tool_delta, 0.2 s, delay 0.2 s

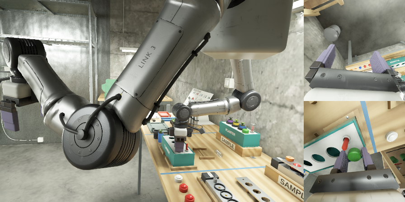R 142 370 842, 0 100 1, -6 1 -100, 39. L -324 151 496, -5 99 9, 32 -7 95, 94. Base. Camera 1345, 1 18 98, 100 -4 0

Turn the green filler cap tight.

R499500500500500396500 L500500500 B500500500
